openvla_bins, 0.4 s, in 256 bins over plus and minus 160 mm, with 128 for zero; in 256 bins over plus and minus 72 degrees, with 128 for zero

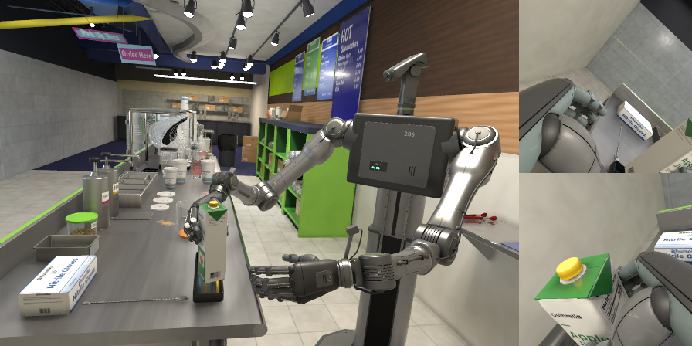R -142 178 937, 36 71 -60, -88 4 -47, 61, tips 18 15 148, 24 94 149, 4 94 149, -15 94 144, -33 90 130. L 32 230 787, -71 6 70, 69 -10 72, 105, tips 18 6 148, 25 -117 149, 5 -117 149, -15 -118 145, -32 -114 127. Camera 559, 6 -98 -19

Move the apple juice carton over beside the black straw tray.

166 138 95 129 112 125 103 128 128 128 128 128 128 128 128 128 128 128 128 128 128 128 128 128 128 128 128 128 234 128 128 128 128 128 128 128 128 128 128 128 128 128 128 128
